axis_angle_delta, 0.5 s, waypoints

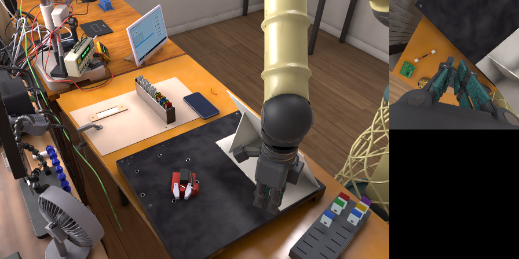R 743 -80 195, 0 0 -100, -93 -36 0, 12. Base. Camera 1157 195 824, -46 -59 -67, -78 62 -1

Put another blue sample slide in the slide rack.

position: -7.7 6.3 -1.2; rotation: 0.03 -0.04 -1.00 9.3
base: 0.0 0.0 0.0
